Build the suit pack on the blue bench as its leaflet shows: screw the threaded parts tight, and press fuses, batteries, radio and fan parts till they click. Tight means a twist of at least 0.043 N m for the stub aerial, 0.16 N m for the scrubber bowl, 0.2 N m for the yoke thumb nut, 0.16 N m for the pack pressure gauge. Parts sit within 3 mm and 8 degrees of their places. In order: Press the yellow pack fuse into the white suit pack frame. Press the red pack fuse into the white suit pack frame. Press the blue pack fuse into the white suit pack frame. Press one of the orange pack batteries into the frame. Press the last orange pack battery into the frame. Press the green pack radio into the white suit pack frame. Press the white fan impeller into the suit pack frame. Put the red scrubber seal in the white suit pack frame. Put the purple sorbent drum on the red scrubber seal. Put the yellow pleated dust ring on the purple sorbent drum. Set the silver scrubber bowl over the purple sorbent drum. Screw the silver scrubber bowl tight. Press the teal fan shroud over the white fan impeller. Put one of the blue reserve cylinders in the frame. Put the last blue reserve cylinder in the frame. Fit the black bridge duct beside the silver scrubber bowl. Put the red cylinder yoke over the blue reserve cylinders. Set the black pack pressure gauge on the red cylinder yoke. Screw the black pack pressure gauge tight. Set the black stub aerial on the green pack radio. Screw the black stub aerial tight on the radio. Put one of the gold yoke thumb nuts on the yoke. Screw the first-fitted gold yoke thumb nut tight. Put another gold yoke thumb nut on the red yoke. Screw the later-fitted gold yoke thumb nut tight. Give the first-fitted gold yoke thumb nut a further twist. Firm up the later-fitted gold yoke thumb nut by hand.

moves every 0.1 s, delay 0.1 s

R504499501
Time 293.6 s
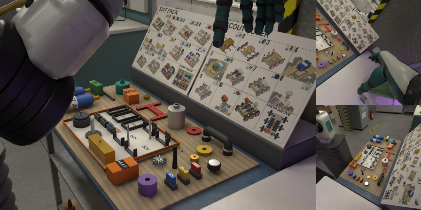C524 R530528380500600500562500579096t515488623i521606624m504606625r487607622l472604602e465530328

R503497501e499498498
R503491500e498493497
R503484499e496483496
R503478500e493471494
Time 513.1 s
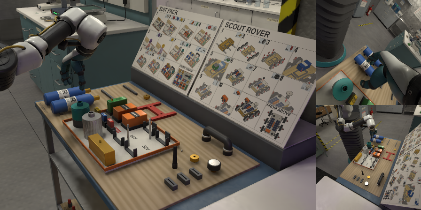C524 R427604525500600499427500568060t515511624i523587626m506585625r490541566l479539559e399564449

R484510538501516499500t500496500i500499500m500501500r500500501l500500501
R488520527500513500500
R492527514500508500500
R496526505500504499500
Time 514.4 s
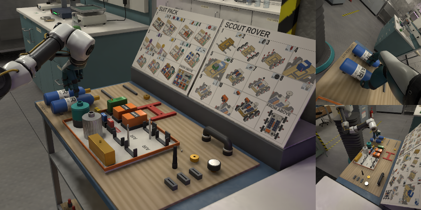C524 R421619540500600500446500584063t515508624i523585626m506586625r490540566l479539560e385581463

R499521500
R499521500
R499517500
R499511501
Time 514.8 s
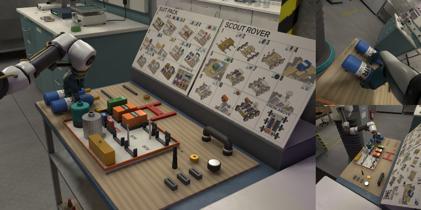C524 R421627540500600500446500584063t515508624i523585626m506586625r490540566l479539560e382583464

R499505501
hold
hold
Rt500505500i500496500m500495500
hold
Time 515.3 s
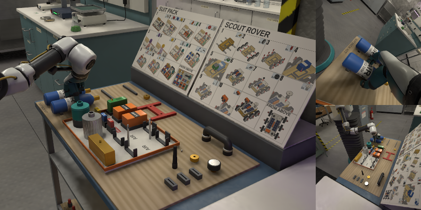C524 R421629540500600500446500584062t515508624i523585626m506586625r490540566l479539560e381584465

Rt500505500i500496500m500495500
Rt500505500i500496500m500495500
Ri500495500m500495500
Rt500504500i500495500m500495500
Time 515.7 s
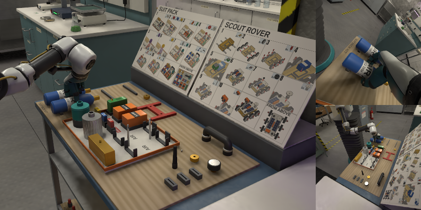C524 R421629540500600500446500584050t515514624i523580626m506579625r490540566l479539560e381584465

Rt500504500i500495500m500495500
Rt499500500i500499500m500499500
Rt501513498i500494499m500494498r500500498l500500498
Rt502527494i499487497m500488496r500500497l501500497
R499498500t503536490i499482496m500483495r500500497
R499494500t503534490r500500497l501501497
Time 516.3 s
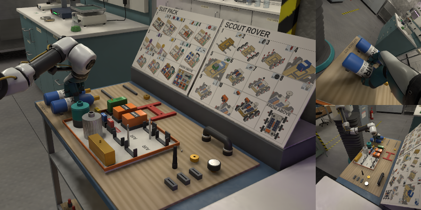C524 R421629540500600500446500584043t515518624i524575625m506575625r490540564l479539558e381584465

R499490500t503536489i498481496m499482494r500500497
R499481500r500500497l500500498
R499475501r500500497l500500498
R499480501
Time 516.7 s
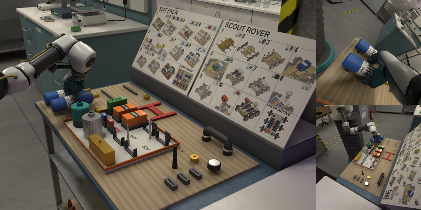C524 R421626540500600500446500584042t515518624i523575625m506575625r490540561l479540555e382584464

Rr500501497l500501498
R498496500
Rl500501498
R499496500500502500500r499501498l500501498
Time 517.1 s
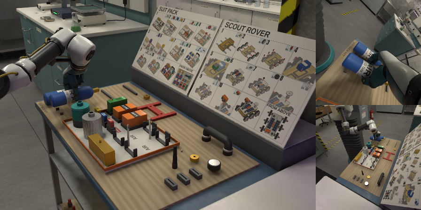C524 R421622540500600500446500584042t515518624i523575625m506575625r490541558l479541553e384582463

R499486500500513500500
R499476500500525500500
R499471500500530500500r500502499
R499470500499532500500
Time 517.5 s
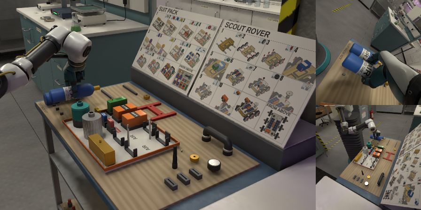C524 R421617540500600499463501593042t515518624i523575625m506575625r490542556l478542551e384581458

R501473499499532500500
R505477498499531500500
R510481496500531501500
R515485494500532501500
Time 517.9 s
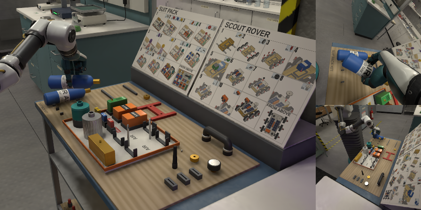C524 R423606539499600498514502599042t515518624i523575625m506575625r490543556l478542551e382580450

R520491491499532500500
R523495490499531500500
R526497489499532501500
R527497488499531501500
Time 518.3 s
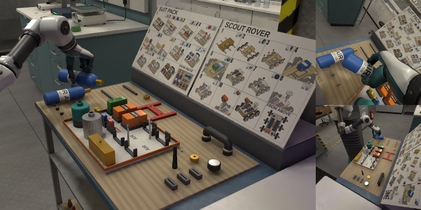C524 R432603535497600499558502582042t515518624i523575625m506575625r490543556l478542551e381581452

R527498486499532500500
R527498484499532500500
R528498480499532501500
R529497476499531501500
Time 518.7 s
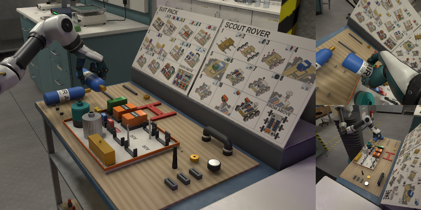C524 R443603530496600500586504551042t515518624i523575625m506575625r490543556l478542551e381582455

R530497469499531500500
R530497464500530500500
R529498459500529500500
R527497456500527500500
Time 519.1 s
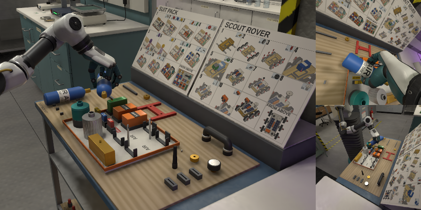C524 R456603517495600502600505508042t515518624i523575625m506575625r490543556l478542551e386578453

R527496455500526500500
R527496454500526500500
R527497455500525500500
R527497455500525501500
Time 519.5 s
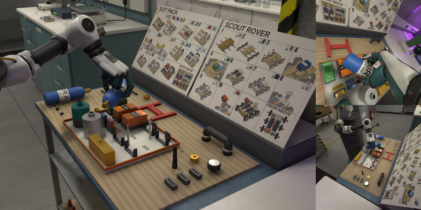C524 R468603498495600504595506469042t515518624i523575625m506575625r490543556l478542551e393567443

R527496455500525501500
R526496456500525500500
R525500457500525500500
R523504460500523500500
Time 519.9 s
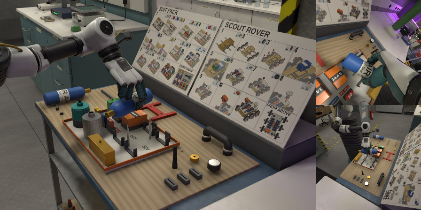C524 R481603479496600507577507437042t515518624i523575625m506575625r490543556l478542551e399558440

R516513472500517500500
R509522484499512500500
R502527494499507500500
R498525500499503499500
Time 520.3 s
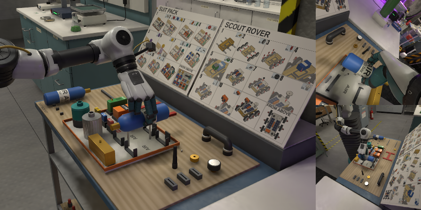C524 R489610465497600508557508418042t515518624i523575625m506575625r490543556l478542551e401561448

R498516501
R498505500
R499499500
hold
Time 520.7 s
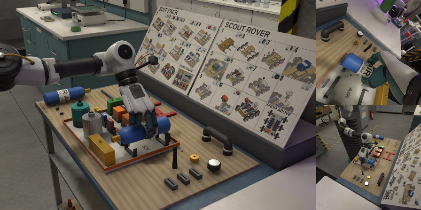C524 R489618465498600507554508416042t515518624i523575625m506575625r490543556l478542551e399565453

hold
hold
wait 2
R497497500
hold
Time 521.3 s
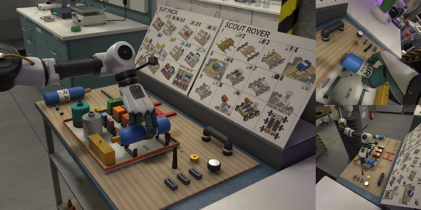C524 R489618465498600507555507417042t515518624i523575625m506575625r490543556l478542551e399566453

R498496500
hold
hold
R498500500501501499500
R498504500
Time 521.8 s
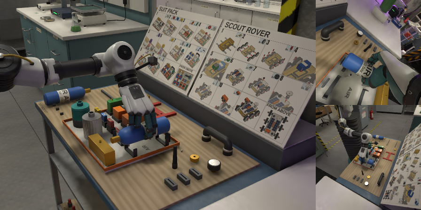C524 R489618465498600507555507417042t515518624i523575625m506575625r490543556l478542551e399565453

R498509500
R499511500t504536488m500483495
R498511501
R498508501
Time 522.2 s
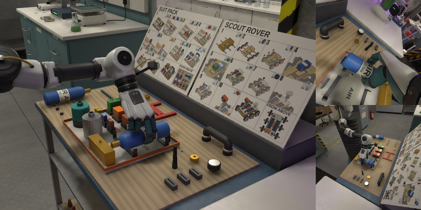C524 R489623465498600508554508416042t515518624i523575625m506575625r490543556l478542551e398567455

R498504501
hold
hold
hold
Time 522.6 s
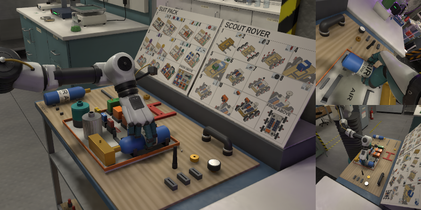C524 R489626465498600508554508416042t515518624i523575626m506575625r490543556l478542551e398568456

R498498500t501519496i499490498m500491498
Rt501500500i500499500m500499500
Rt500498500i500502500m500502500
Rt500496500i500504500m500504500
Rt500491500i500509500m500509500r500499502l500499501
Rm500509500r500496504l501497503
Rt500496500i500503500m500503500r500499505l501498505
